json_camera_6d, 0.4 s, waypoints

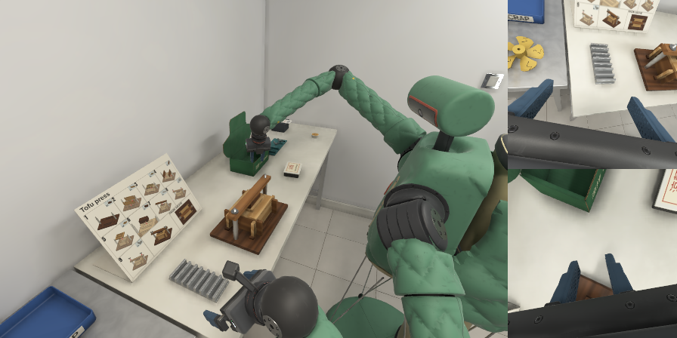R 15 -49 1243, -5 67 74, 98 -10 16, 38. L -52 278 561, -52 31 80, 67 -43 60, 110. Base. Camera 753, 0 -87 -50
{"right": {"position": [0.015, -0.049, 1.243], "rotation": [-0.176, -0.735, 0.654, 0.983, -0.096, 0.157], "gripper": 0.038}, "left": {"position": [-0.052, 0.278, 0.561], "rotation": [-0.532, -0.846, -0.017, 0.672, -0.435, 0.600], "gripper": 0.110}, "base": [0.000, 0.000, 0.000]}

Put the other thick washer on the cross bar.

{"right": {"position": [0.050, -0.104, 1.375], "rotation": [-0.008, -0.746, 0.666, 1.000, -0.007, 0.004], "gripper": 0.038}, "left": {"position": [-0.052, 0.278, 0.561], "rotation": [-0.532, -0.847, -0.017, 0.672, -0.434, 0.600], "gripper": 0.110}, "base": [0.000, 0.000, 0.000]}
